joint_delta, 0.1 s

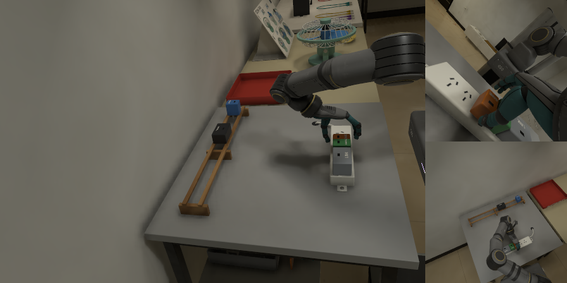R joints -44 69 -65 95 37 104 142, 352 -28 854, -22 0 -98, -98 -1 22, 62, tips 12 1 104, 17 76 105, 4 76 106. Torso joints 532. Base. Camera 370 843 1399, 34 -79 -51, -94 -28 -18

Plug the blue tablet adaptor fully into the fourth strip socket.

R488459467477434526463499t500500500i500500500m500500500
